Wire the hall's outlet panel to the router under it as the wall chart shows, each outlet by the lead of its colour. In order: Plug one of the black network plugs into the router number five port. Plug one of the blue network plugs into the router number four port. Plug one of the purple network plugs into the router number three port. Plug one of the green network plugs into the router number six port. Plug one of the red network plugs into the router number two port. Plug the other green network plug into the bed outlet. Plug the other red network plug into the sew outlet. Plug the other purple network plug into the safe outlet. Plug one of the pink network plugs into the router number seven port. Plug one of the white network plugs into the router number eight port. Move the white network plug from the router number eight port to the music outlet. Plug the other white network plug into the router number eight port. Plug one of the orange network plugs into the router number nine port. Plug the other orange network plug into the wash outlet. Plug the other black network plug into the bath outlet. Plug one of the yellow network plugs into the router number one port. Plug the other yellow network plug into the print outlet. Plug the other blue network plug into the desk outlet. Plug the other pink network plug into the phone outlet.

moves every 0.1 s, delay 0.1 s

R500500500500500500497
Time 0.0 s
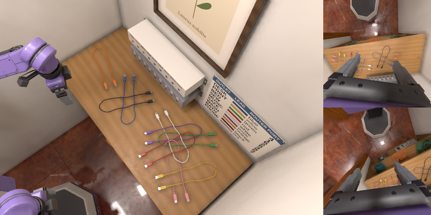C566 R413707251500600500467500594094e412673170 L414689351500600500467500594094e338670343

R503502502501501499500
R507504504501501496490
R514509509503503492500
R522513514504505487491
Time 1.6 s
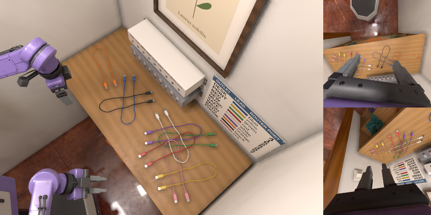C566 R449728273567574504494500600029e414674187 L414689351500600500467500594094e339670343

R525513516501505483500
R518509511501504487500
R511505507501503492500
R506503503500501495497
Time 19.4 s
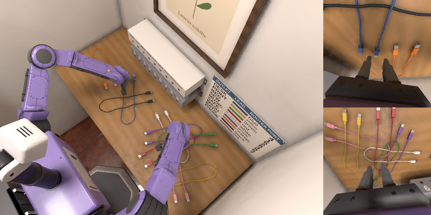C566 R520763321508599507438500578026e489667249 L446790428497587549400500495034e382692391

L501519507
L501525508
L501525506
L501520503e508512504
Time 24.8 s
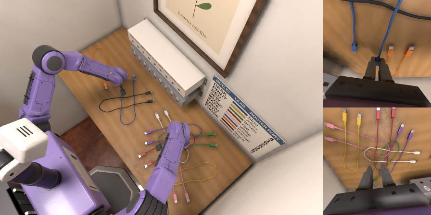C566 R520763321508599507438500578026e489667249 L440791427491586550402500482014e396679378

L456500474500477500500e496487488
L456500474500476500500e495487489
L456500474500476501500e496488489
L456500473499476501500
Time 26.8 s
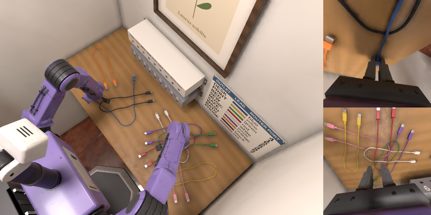C566 R520763321508599507438500578026e489667249 L397801401458586528445500416014e414674359

L500500500500500499510
hold
L500500500500500500511
hold
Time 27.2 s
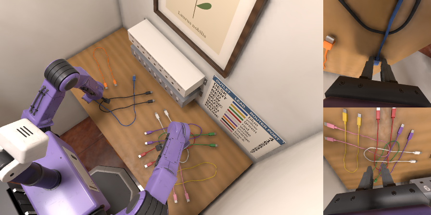C566 R520763321508599507438500578026e489667249 L397801401458587528445501416030e414674359

hold
L500496500e500497497
L500491500e497493494
L500481499e489486491
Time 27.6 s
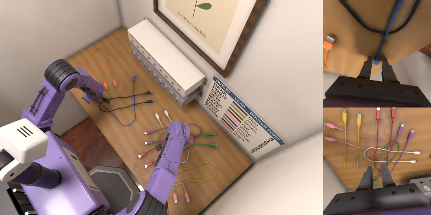C566 R520763321508599507438500578026e489667249 L397800401458586528445500416030e414674358

L500474499500500500504
L500474500
L499479500
L500487500
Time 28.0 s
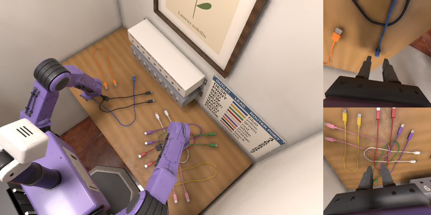C566 R520763321508599507438500578026e489667249 L397792401458586528445501416034e409668355

L500494500
hold
hold
hold
hold
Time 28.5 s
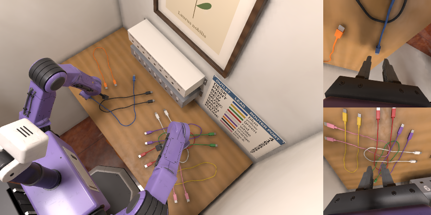C566 R520763321508599507438500578026e489667249 L397790401458586528445500416034e406666354

B496500500
B483500500
B468500500
B458500500
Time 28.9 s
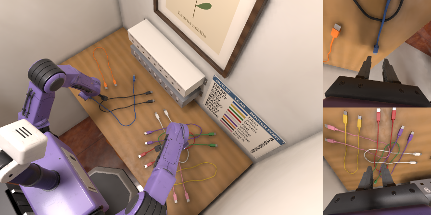C566 R518764319507600506437500578026e487667248 L394790399457586527445500416034e404666352

B457500500
B466500500
B482500499
hold
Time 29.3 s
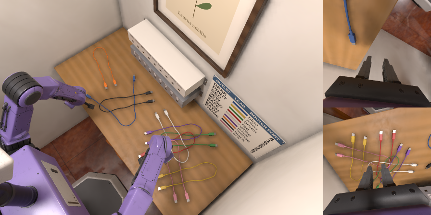C566 R503762308509599508437500578026e474667237 L379789387458586528445501416034e391666342

hold
hold
hold
hold
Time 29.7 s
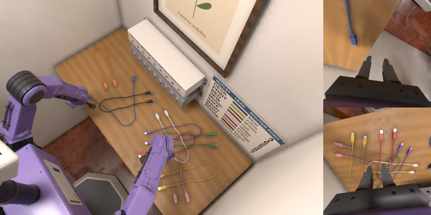C566 R505763309508599507438500578026e473667236 L381790389458586528445500416034e390666341

hold
hold
L505500501500503500500
L509499501500506500500
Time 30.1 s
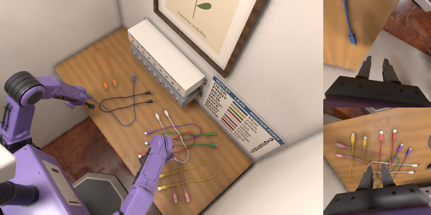C566 R504763308508599507438500578026e473667236 L381790388458586528445500416034e390666341

L517498502500512500500
L524498503500516500500
L530498504500520500500
L534499504500521500500e505500493
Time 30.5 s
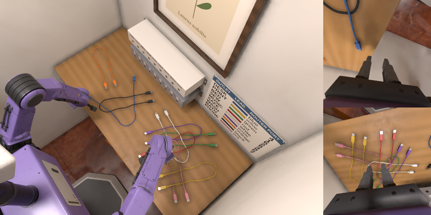C566 R504763308508599507438500578026e473667236 L387789389463586534433500426034e392666339

L535498504500522500500
L534498504500522500500
L534498504500523500500
L535498504500523500500
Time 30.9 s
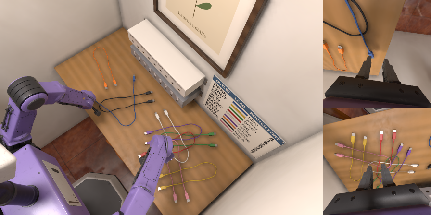C566 R504763308508599507438500578026e473667236 L399789390473586543416500446034e394666336

L535498504500523500500
L535498503499522499500e501500499
L534498503499522499500e500500501
L534498503500522499500e500500502
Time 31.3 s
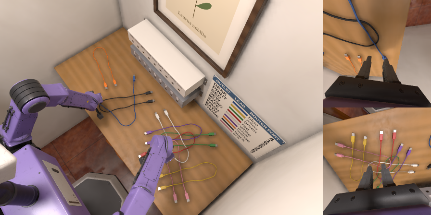C566 R504763308508599507438500578026e473667236 L412788391485586548404500471034e395666334

L535498503500523500500
L535498502500523500500
L535498502500523500500
L535498502500523500500
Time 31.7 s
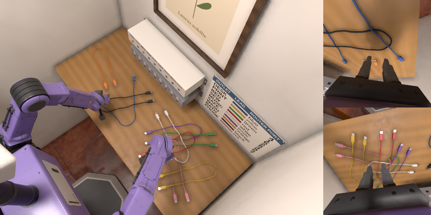C566 R504763308508599507438500578026e473667236 L424787392499586550400500499034e395667335

L535498502500522500500
L535498502500522499500e497503511
L535498502500522499500e495503514
L535498501500523499500
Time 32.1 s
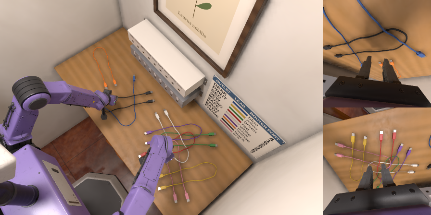C566 R504763308508599507438500578026e473667236 L437787393513586549404500526034e395668338

L534497501500523500500
L535497501500523500500
L535498501500522500500
L534498501500522500500
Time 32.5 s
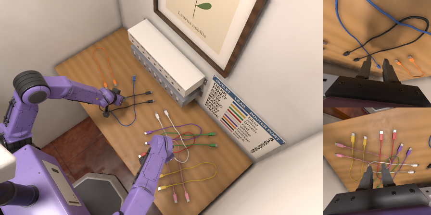C566 R504763308508599507438500578026e473667236 L449786393526586543415500552034e393669344

L534498500500522500500
L534498500499523500500
L534498500499523500500
L534498500500523499500
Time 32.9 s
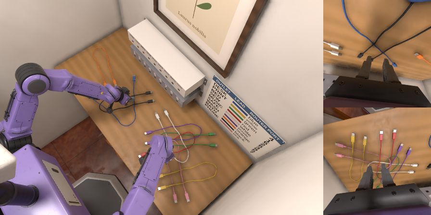C566 R504763308508599507438500578026e473667236 L461785393536587534432499573034e389674354

L534498500500523499500
L534497500500522499500
L533498500500522500500
L531499500500522500500
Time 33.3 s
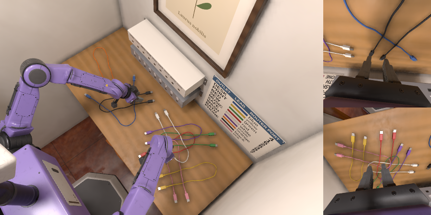C566 R504763308508599507438500578026e473667236 L473785393544587523455500589034e384684367

L526505500500519500500
L520511500500514499500
L513515500500509499500
L507514499
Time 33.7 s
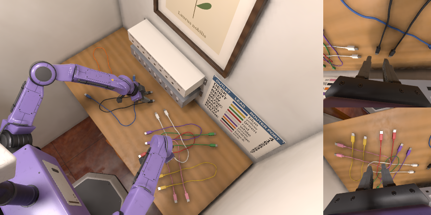C566 R504763308508599507438500578026e473667236 L482787393548587513475500597034e384696375

L502509499
L500505499
hold
hold
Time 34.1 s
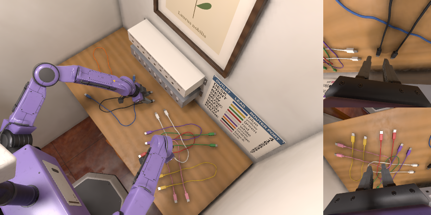C566 R504763308508599507438500578026e473667236 L483790393549587512477500597034e385699375

hold
L501504501e499507503
L503509502500501501500e502511503
L504516503499501502500
L505521503
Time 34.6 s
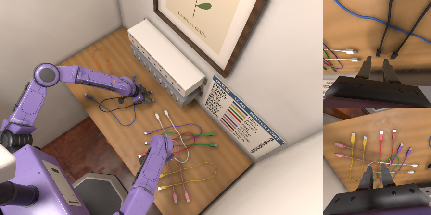C566 R504763308508599507438500578026e473667236 L484791393548587512477500597034e385701376

L504523502
L503520501
L501514500500500500500
L500509500
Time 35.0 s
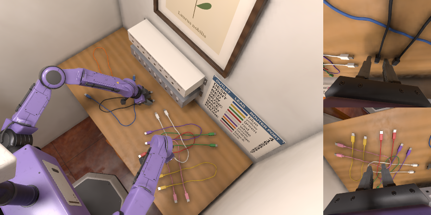C566 R504763308508599507438500578026e473667236 L485799394547588510478500598034e389707376

hold
hold
L500501500500500500466
hold
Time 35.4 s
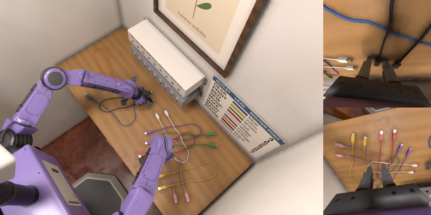C566 R504763308508599507438500578026e473667236 L485801394547588510478500598034e390708376

hold
hold
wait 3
L500498500
L500494500
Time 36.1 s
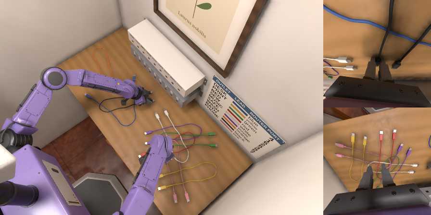C566 R504763308508599507438500578026e473667236 L485801394547588510478500598014e390708376

L500484500
L500472500500501499500
L498459499501501498500
L496448498501501495500e475475502
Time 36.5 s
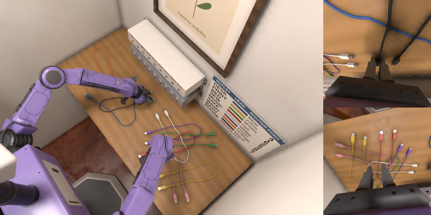C566 R504763308508599507438500578026e473667236 L485796394547587510478500598014e388705376

L493440498502501493500e468472502
L492437498502502491500
L491434497502502490500
L491434497502502489500
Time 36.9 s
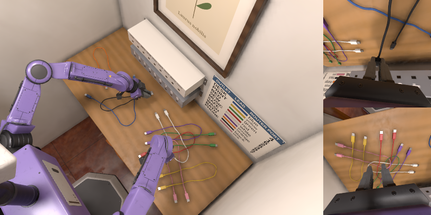C566 R504763308508599507438500578026e473667236 L483777393554583512480500598014e378695377

L491434497502502489500e460483499
L491434497502502489500e461488499
L491433497502502489500e462492499
L491433497502502488500
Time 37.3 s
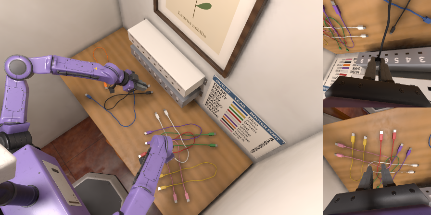C566 R504763308508599507438500578026e473667236 L480753392565575512482500598014e364688376

L491433498502502488500
L491433497502502489500
L491433497502502489500
L491433497501502489500e476500497
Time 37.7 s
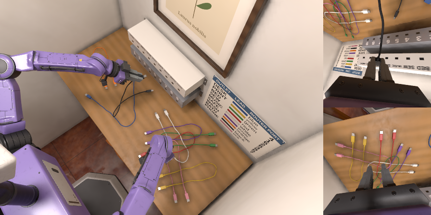C566 R504763308508599507438500578026e473667236 L476729392576564512484500599014e352686375

L491433497501502489500e479502498
L490433498502501489500e482501497
L490434497502501489500
L490433497502502488500
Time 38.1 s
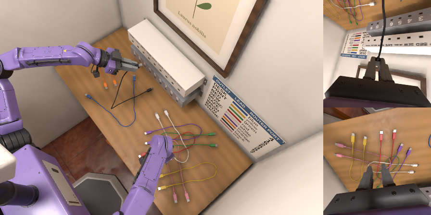C566 R504763308508599507438500578026e473667236 L473706391584553511486500599014e344686374

L491433496501502488500
L491433497501502488500
L490433497501502489500
L490432497502502489500e498496496
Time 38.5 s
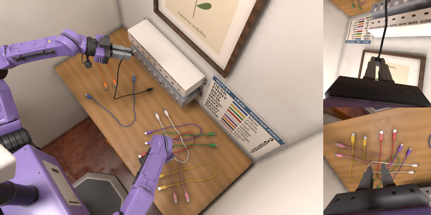C566 R504763308508599507438500578026e473667236 L469682389591541510488500599014e340684372

L490432496502502489500e501495497
L490433496502502488500
L490433496501502488500
L490433497501501488500
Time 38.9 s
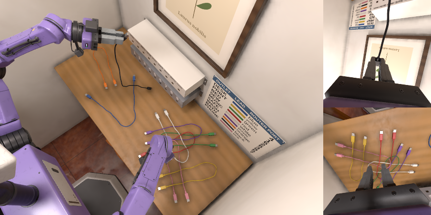C566 R504763308508599507438500578026e473667236 L466658388596528509491500600014e340682371

L490434497501501488500
L490439496501501489500
L492451497501501491500
L494465498501501494500
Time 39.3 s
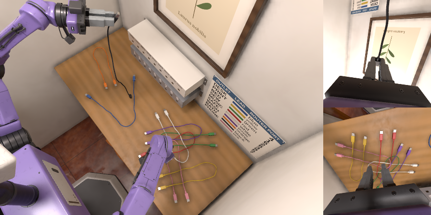C566 R504763308508599507438500578026e473667236 L462635387599514507493500600014e343678368

L497481500
L499492500500500498500
hold
hold
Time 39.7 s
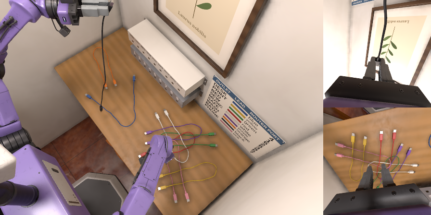C566 R504763308508599507438500578026e473667236 L460626387599509506494500600014e345676367

hold
hold
hold
hold
